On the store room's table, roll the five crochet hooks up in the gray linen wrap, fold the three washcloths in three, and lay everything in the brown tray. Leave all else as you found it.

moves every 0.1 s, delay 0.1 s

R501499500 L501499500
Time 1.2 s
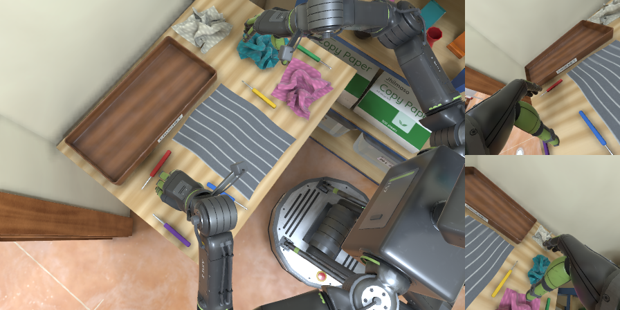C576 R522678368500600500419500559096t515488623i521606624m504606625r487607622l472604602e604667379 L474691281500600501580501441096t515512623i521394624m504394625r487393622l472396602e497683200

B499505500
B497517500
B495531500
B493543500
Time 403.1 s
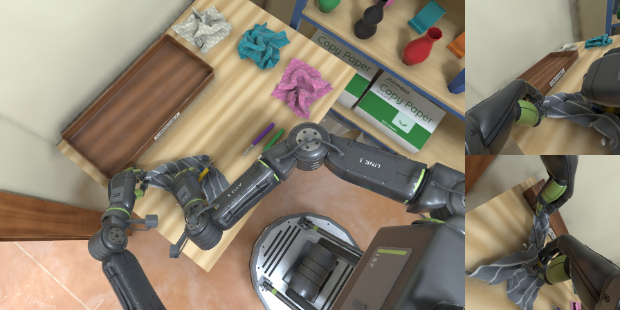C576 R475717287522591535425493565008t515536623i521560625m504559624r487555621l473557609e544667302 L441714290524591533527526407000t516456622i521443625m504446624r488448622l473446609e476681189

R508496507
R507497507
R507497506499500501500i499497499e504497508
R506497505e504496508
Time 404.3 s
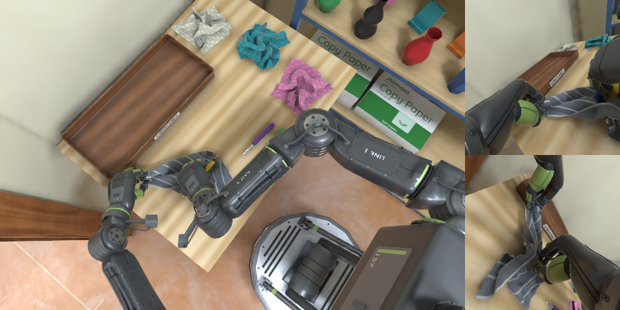C576 R478716292520592533425493565008t515536624i521560625m504559624r487555621l473556609e548666308 L441714290524591533527526407000t516456622i521443625m504446624r488448622l473446609e476681189

R502498500
hold
hold
hold
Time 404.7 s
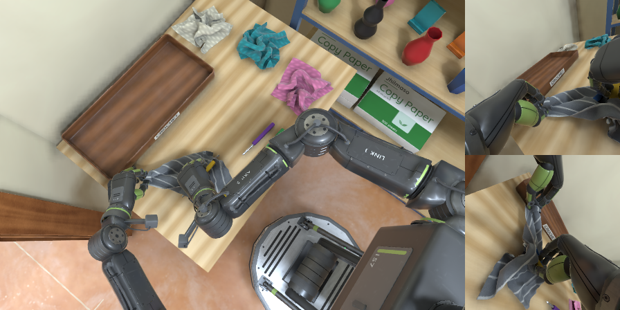C576 R478715291520592533425493565008t515536624i521560625m504559624r487555621l473556609e548666308 L441714290524591533527526407000t516456622i521443625m504446624r488448622l473446609e476681189

hold
hold
hold
hold
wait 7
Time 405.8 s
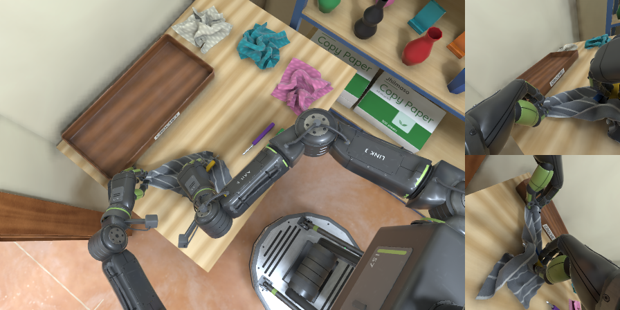C576 R478715292520592533425493565008t515536624i521560625m504559624r487555621l473556609e548666308 L441714290524591533527526407000t516456622i521443625m504446624r488448622l473446609e476681189

hold
hold
hold
hold
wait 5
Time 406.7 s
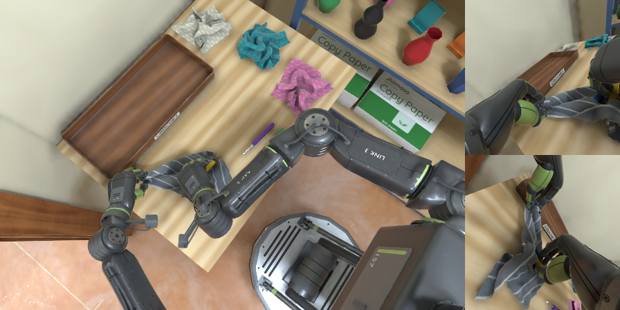C576 R478715292520592533425493565008t515536624i521560625m504559624r487555621l473556609e548666308 L441714290524591533527526407000t516456622i521443625m504446624r488448622l473446609e476681189

hold
hold
hold
hold
